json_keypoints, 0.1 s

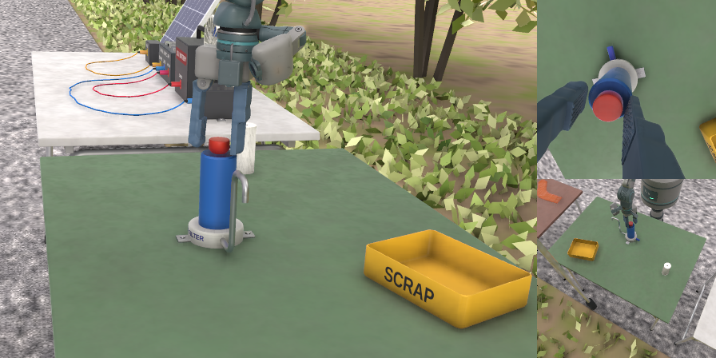R 567 119 957, -1 0 -100, 94 -33 -1, 47. Camera 477 -971 1250, 13 94 -30, 99 -12 6
{"arm": {"points": [568.6, 119.0, 1076.5, 536.0, 129.9, 956.9, 598.9, 108.0, 956.2]}}

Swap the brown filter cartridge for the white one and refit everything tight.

{"arm": {"points": [562.7, 110.4, 1076.1, 539.5, 135.2, 956.3, 583.7, 85.3, 956.0]}}
